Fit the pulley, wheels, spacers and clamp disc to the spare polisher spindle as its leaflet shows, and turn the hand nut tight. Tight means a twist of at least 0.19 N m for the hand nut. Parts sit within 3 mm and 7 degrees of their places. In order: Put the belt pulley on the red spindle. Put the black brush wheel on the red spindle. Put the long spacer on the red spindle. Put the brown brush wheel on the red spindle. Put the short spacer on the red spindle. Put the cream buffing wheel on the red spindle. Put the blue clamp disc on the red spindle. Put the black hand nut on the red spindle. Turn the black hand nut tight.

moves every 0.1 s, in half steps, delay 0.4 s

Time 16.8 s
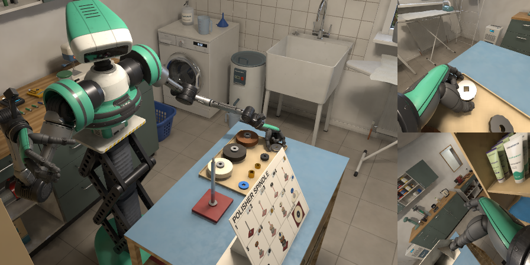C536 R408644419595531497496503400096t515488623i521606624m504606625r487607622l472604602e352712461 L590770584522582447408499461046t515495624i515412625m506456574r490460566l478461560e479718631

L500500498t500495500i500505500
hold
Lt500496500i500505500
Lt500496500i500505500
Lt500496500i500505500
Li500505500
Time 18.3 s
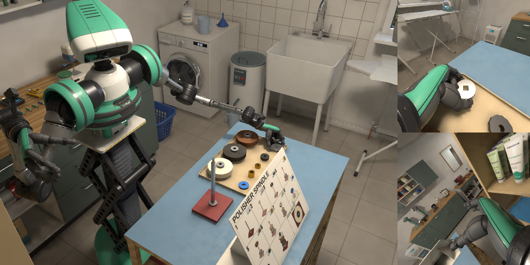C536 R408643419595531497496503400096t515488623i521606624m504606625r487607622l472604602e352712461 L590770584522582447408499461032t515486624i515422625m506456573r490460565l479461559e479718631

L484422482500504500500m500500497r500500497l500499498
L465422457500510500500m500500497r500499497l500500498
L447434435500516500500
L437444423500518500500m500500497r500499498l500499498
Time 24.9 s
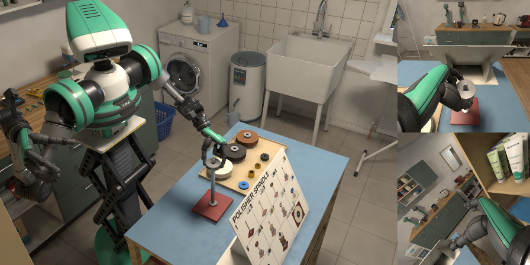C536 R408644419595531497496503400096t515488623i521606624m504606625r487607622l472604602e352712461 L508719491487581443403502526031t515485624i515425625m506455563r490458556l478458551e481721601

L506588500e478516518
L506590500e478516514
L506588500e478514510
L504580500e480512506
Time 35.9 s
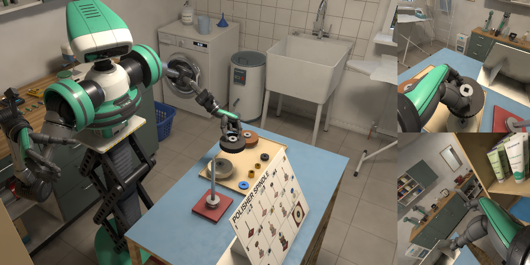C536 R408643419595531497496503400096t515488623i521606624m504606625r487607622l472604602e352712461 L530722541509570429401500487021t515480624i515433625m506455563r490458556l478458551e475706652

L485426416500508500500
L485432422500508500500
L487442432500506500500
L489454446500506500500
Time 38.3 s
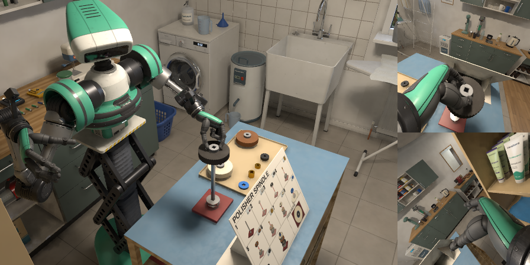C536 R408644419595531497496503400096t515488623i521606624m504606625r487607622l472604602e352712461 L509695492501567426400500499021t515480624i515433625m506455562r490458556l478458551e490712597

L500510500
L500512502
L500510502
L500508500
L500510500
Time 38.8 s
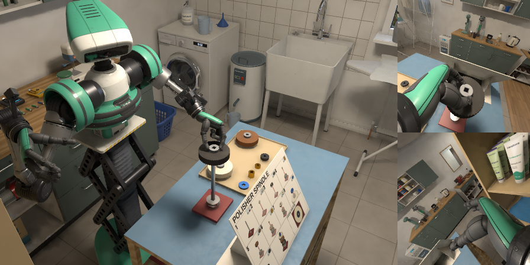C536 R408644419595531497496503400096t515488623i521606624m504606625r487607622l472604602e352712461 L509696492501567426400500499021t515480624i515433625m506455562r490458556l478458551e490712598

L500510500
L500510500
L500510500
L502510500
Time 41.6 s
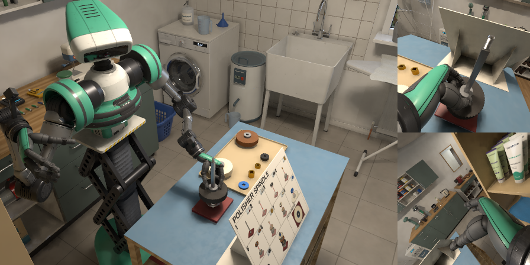C536 R408643419595531497496503400096t515488623i521606624m504606625r487607622l472604602e352712461 L508747492501567426400500499022t515482624i515435625m506455562r490458556l478458551e477725612

L506506500
hold
hold
L502500498500500500500
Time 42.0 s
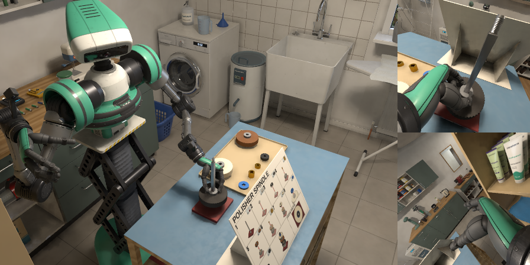C536 R408643419595531497496503400096t515488623i521606624m504606625r487607622l472604602e352712461 L508750492501567426400500499022t515482624i515435625m506455562r490458556l478458551e476726612

hold
hold
hold
Lt500488498i502508498
Lt500498500i500501500
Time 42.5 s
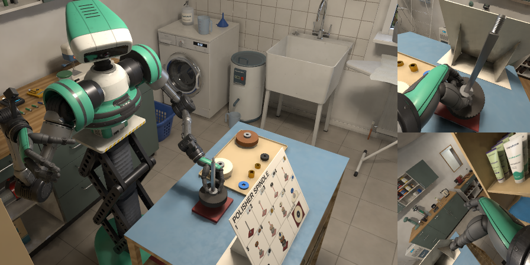C536 R408643419595531497496503400096t515488623i521606624m504606625r487607622l472604602e352712461 L508750492501567426400500499022t515482624i515435625m506455562r490458556l478458551e476726612

Lt500501500i500499500
Lt500502500i500499500
Lt500502500i500498500
Lt500502500i500497500
Lt500506500i500489500m500501503r500501502l500501502
Lt499506500m500502507r500501504l500501503
Li500492500m500502508r500503505l501503504
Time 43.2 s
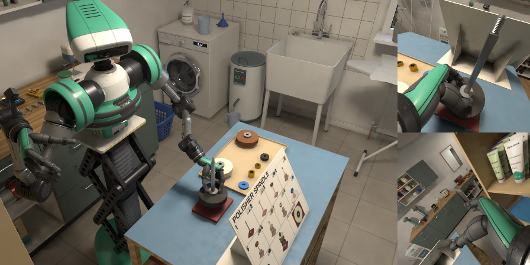C536 R408643419595531497496503400096t515488623i521606624m504606625r487607622l472604602e352712461 L509750492501567426400500499026t515485625i515433625m506455562r490458556l478458551e476726612

Lm500501507r500501506l501501505
L500500508t499501499m500499505l500500503
L500496524t499498499r500500504l500500504
L505488548t499496500i500503500
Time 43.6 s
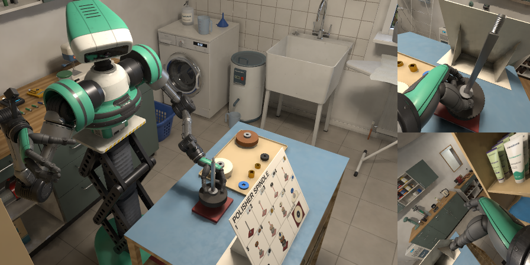C536 R408643419595531497496503400096t515488623i521606624m504606625r487607622l472604602e352712461 L509750492501567426400500499036t516490625i515422625m506457569r490459560l478460554e476726612

L513478570500498500500t500490500i501508499m500500499r500499500l501500501
L527476584498494500500t501485499i501514498m500500497r500500497l501500497e509474576
L548480585496486498500t500499500i500496500m500500501r500500501l500500501e509470572
L569488579494482498500m500500502
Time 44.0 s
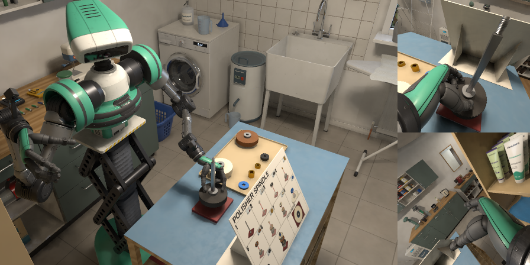C536 R408644419595531497496503400096t515488623i521606624m504606625r487607622l472604602e352712461 L509750496501567426400500499035t515489624i515422625m506456574r490460565l478461559e476725617

L579494573494480498500m500500502r500500502l500500502
L581506571494480500500m500500501
L581518571492478500500e493484538
L577532569492478498500e491490530
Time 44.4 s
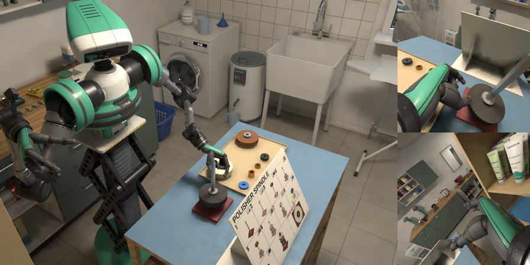C536 R408643419595531497496503400096t515488623i521606624m504606625r487607622l472604602e352712461 L518746513508565425400501491028t515483624i515424625m506456573r490460565l479461559e477720631

L573544567492478498500e486498522
L569550561494480498500e484506512
L561548555494480498500e484508504
L551544545496484498500
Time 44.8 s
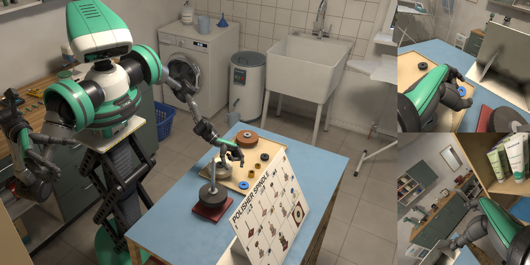C536 R408644419595531497496503400096t515488623i521606624m504606625r487607622l472604602e352712461 L535749527519562424403501477032t515485624i515421625m506456574r490460566l479461560e476716639

L539534537496486500500
L528526526496490500500
L514512514
hold
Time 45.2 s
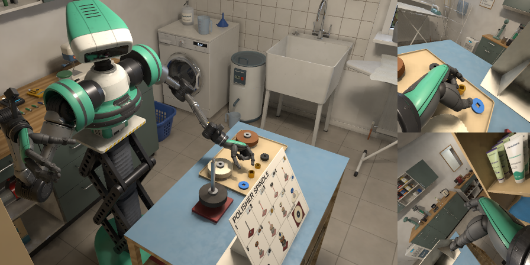C536 R408643419595531497496503400096t515488623i521606624m504606625r487607622l472604602e352712461 L547758538529558424406501465032t515485624i515421625m506456574r490460566l479461560e473718640

hold
hold
Le494506498
L500500498e474526488
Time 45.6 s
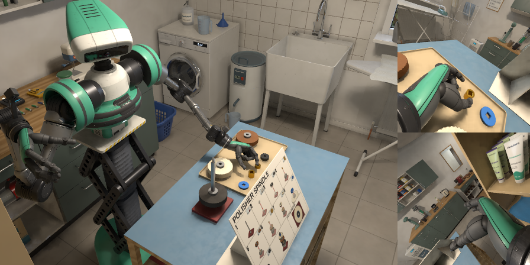C536 R408644419595531497496503400096t515488623i521606624m504606625r487607622l472604602e352712461 L551762541532557424408500461032t515485624i515421625m506456574r490460566l479461560e472719640

Le452544477
Le441552469
Le437550461
Le437548455
L500500500500500500500e437542449
Le439538443
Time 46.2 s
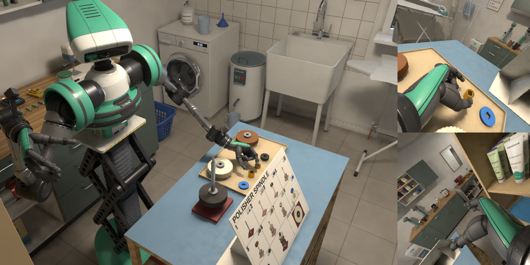C536 R408644419595531497496503400096t515488623i521606624m504606625r487607622l472604602e352712461 L551762541532557425408500461032t515485624i515421625m506456574r490460566l479461560e464726636

Le439532437
Le443528435
L498500502e459518449
Le480508474
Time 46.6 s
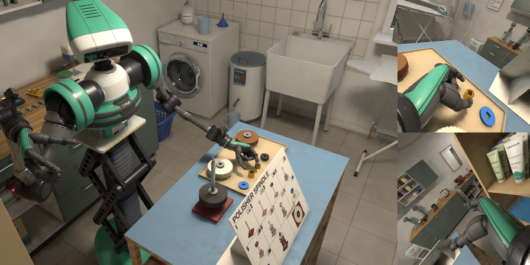C536 R408644419595531497496503400096t515488623i521606624m504606625r487607622l472604602e352712461 L551762541532557425408500461032t515485624i515421625m506456574r490460566l479461560e455732629

hold
L502500500
hold
hold
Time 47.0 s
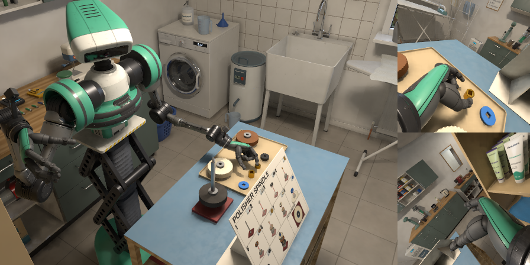C536 R408644419595531497496503400096t515488623i521606624m504606625r487607622l472604602e352712461 L551762541532557425408500461032t515485624i515421625m506456574r490460566l479461560e444738617

L500500498t500495500i500505500
L502502494
L502504492e512498504
L502506490t500496500i500503500m500500499e516496508
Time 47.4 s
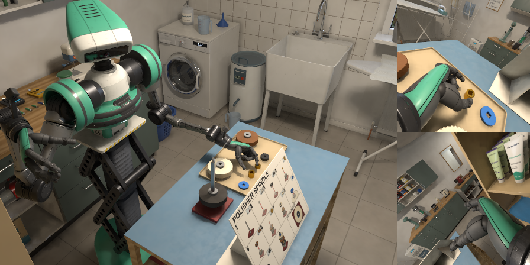C536 R408643419595531497496503400096t515488623i521606624m504606625r487607622l472604602e352712461 L551762541533557425408500460032t515485624i515421625m506456574r490460566l479461560e444738617

L502506492t500499500i500501500m500501500
L504506492t500496499i500505499m500500499
L502506492t500501500i499500500m500500501
L502506490i500499500
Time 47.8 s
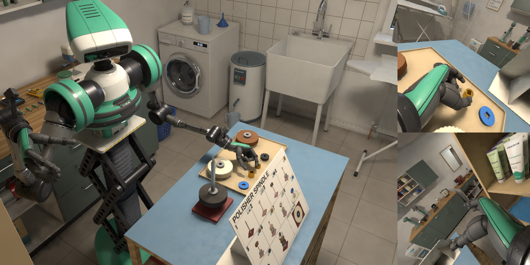C536 R408644419595531497496503400096t515488623i521606624m504606625r487607622l472604602e352712461 L552762540533557425408500460024t515480624i515426625m506456574r490460566l479461560e446738618

L502506490i500498501m500500501
L504504490
L502506492
L502508494
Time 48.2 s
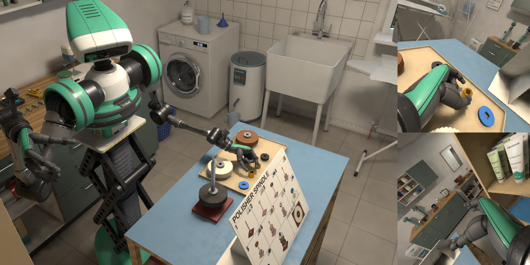C536 R408644419595531497496503400096t515488623i521606624m504606625r487607622l472604602e352712461 L552764538533557425408500460023t515479624i515427625m506457574r490460566l479461560e447738616

L500510498
L500510500
L500508500
hold
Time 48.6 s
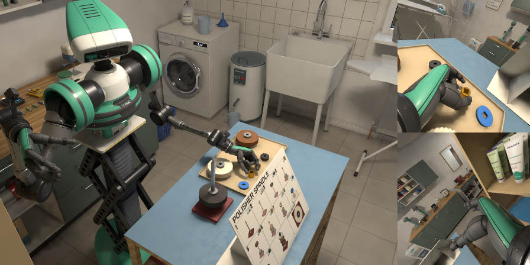C536 R408644419595531497496503400096t515488623i521606624m504606625r487607622l472604602e352712461 L553765536532557425408500461024t515480624i515426626m506457575r490460566l479461560e447738614

hold
hold
Lt500495500i500506500
hold
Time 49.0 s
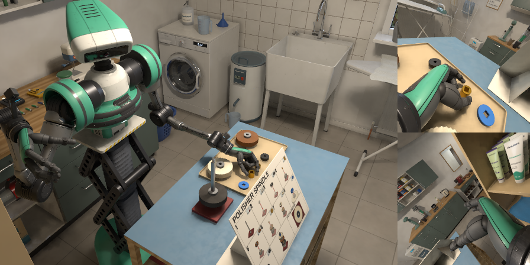C536 R408644419595531497496503400096t515488623i521606624m504606625r487607622l472604602e352712461 L553767536533557425408500460024t515480624i515426626m506457575r490460566l479461560e447738614

Lt500495500i500506500
Lt500501500i500506500
Li500506500
Li500506500
Lt500496500i500504499
Lt501489498i501509497m500500497r500500498l500500498
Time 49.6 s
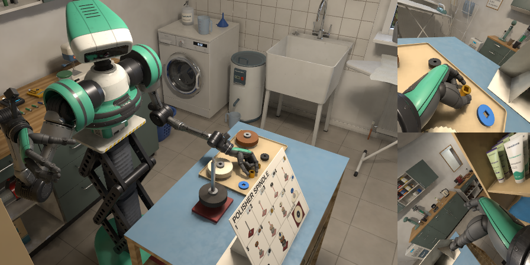C536 R408644419595531497496503400096t515488623i521606624m504606625r487607622l472604602e352712461 L553767536532557425408500461016t515476624i515432626m506457575r490460566l479461560e447738614

Lt501482496i502515494r500500497
Lt502482495i503516494m500500497r500500497l501500497
L500490500t502482495i503517494m500500497r500500497
L500474500500502500500m500500497r500500497l501499498
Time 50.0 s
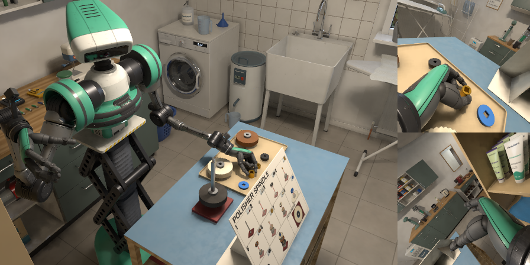C536 R408643419595531497496503400096t515488623i521606624m504606625r487607622l472604602e352712461 L553767536533557425408500460015t515477624i515437626m506457575r490460566l479461560e447738614

L498450498m500500497r500500497l501500498
L492426494m500500497r500500497l500500498
L480412482500506500500e516494516
L467406465500514500500m500500497r500499497l500500498
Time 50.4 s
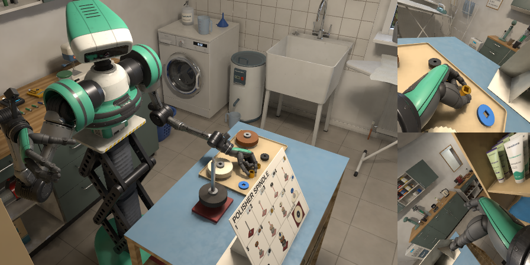C536 R408644419595531497496503400096t515488623i521606624m504606625r487607622l472604602e352712461 L553766536532557425408500461013t515475624i516438625m507456570r490460562l479461556e447738614

L455408453500520500500
L449410447500522500500m500500497l500499498
L449414445500522500500
L449412445500522500500m500499498r499499499
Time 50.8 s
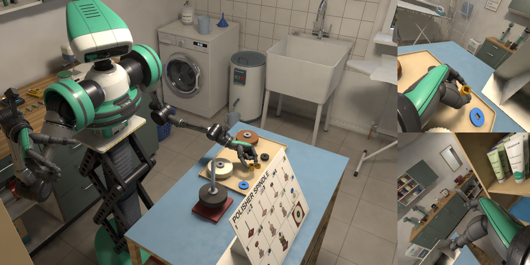C536 R408643419595531497496503400096t515488623i521606624m504606625r487607622l472604602e352712461 L551754535531557424407500462013t515475624i516438625m507456567r490460559l479460554e448737616

L449412445500522500500e538490483
L449412447500520500500r500498499l500499499e542490477
L449412445500520500500e543488469
L449412445500522500500
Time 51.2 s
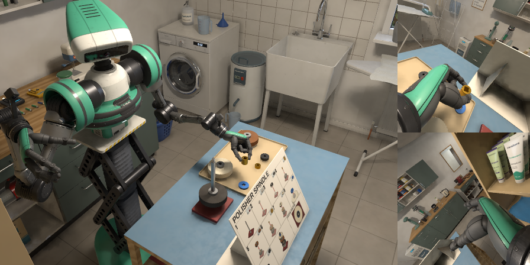C536 R408644419595531497496503400096t515488623i521606624m504606625r487607622l472604602e352712461 L540734523519557420403500477013t515475624i516438625m507456564r490459557l479460552e454736616

L451414449500522500500
L455424453500518502500
L463436461500516502500
L471448469500512500500
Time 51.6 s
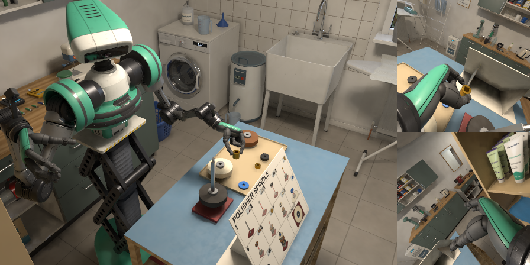C536 R408644419595531497496503400096t515488623i521606624m504606625r487607622l472604602e352712461 L529716512508557419401500490014t515475624i516438625m507455563r490457556l478459551e462733610

L480466480500508500500
L490482490
L498494498500502500500
hold
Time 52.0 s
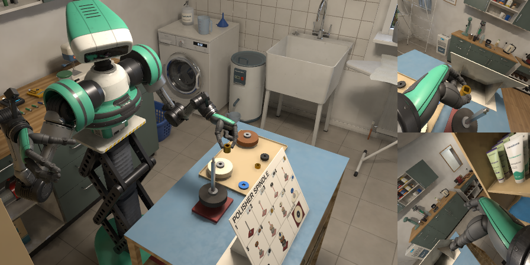C536 R408644419595531497496503400096t515488623i521606624m504606625r487607622l472604602e352712461 L521702503498557418400500502014t515475624i516438625m507455563r490457556l478459551e469730601

hold
L482500484498498500500e502498496
L465500467e510494496
L457500461498496502500i503516495e508494488
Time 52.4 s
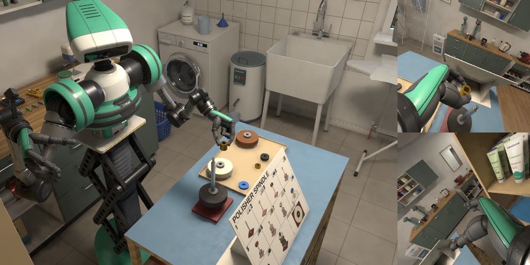C536 R408644419595531497496503400096t515488623i521606624m504606625r487607622l472604602e352712461 L519699501496558418400500505014t515475624i516438625m507455563r490457556l478459551e470729599

L465500467e500496482
L470502473498498502500e498498484
L478502480498498500500e504496494
L488508488e508496504
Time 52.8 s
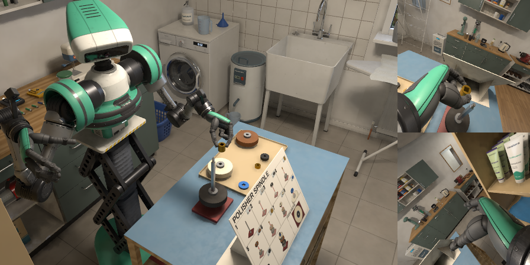C536 R408644419595531497496503400096t515488623i521606624m504606625r487607622l472604602e352712461 L514699497497557418400500504014t515475624i516438625m507455563r490457556l478459551e471729598

L496510496e510496512
L500510500e506498512
Le504498506
hold
